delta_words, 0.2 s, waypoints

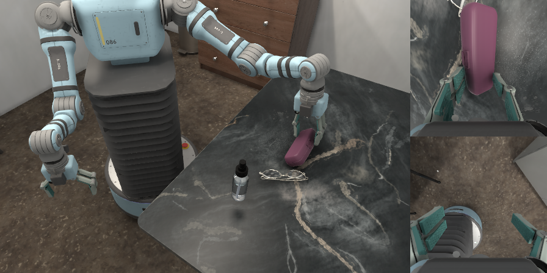R -425 789 542, 0 100 0, -99 0 -17, 120. L 316 659 666, 13 99 -9, -82 16 55, 56. Camera 1449, -1 71 71, 100 1 0

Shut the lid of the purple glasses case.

R right 0 L left 5 down 2 away 4 tipaway 0 open 20
